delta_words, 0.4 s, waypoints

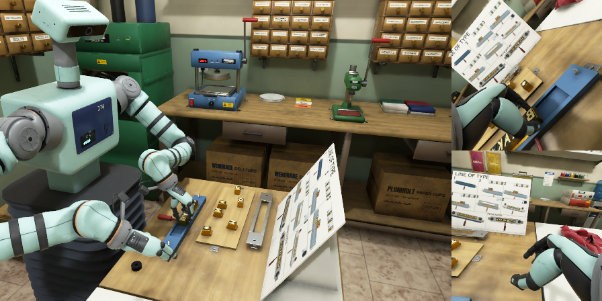R -138 531 591, 34 79 52, 84 0 -54, 22, tips 13 15 105, 13 64 105, 5 37 62. L -125 598 818, -1 100 0, -97 -1 26, 13, tips 13 -20 104, 13 -55 105, 5 -38 53. Base. Camera 631, 1 40 92, 100 -1 0

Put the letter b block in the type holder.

R right 0 close 1t500500500i500500500m500500499 L right 1 up 13 away 1 open 10t500506500i500491500m500501504 B500500500
